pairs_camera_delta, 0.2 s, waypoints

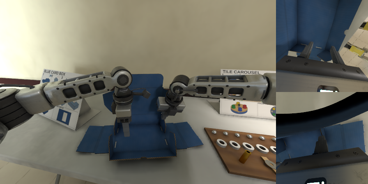R 130 125 505, -11 72 69, 99 7 9, 0. L -44 141 406, 5 90 43, 6 42 -90, 58. Base. Camera 408, 0 -91 -42

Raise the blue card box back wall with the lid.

R: position x=+0 y=+2 z=+3 rotation rx=-0.1 ry=+0.0 rz=-0.1 | L: position x=-40 y=+1 z=-18 rotation rx=-0.6 ry=-0.4 rz=+1.5 | base forward=+0 left=+0 turn_left=+0.0
